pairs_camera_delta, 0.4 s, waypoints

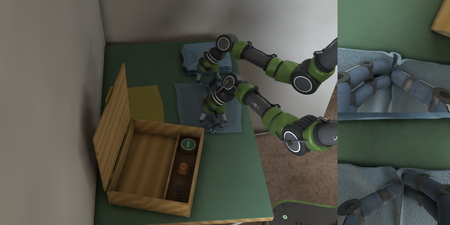R 164 -117 1881, 1 66 75, 99 -13 10, 0, tips 0 2 138, 12 18 144, -12 20 144. L 172 51 1732, 2 66 75, -100 6 -3, 1, tips 0 6 139, 12 -15 143, -12 -10 143. Base. Camera 1349, -1 -66 -75

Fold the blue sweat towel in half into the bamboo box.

R: position x=+0 y=+2 z=+2 rotation rx=-0.1 ry=+0.0 rz=+0.0 grip=-1 thumb thumb_x=+0 thumb_y=+12 thumb_z=-5 index index_x=+0 index_y=-16 index_z=-5 middle middle_x=+0 middle_y=-14 middle_z=-4 | L: position x=+0 y=+2 z=+1 rotation rx=-0.1 ry=+0.1 rz=+0.0 grip=-1 thumb thumb_x=+0 thumb_y=-14 thumb_z=-4 index index_x=+0 index_y=+14 index_z=-4 middle middle_x=+0 middle_y=+14 middle_z=-5 | base forward=+0 left=+0 turn_left=+0.0
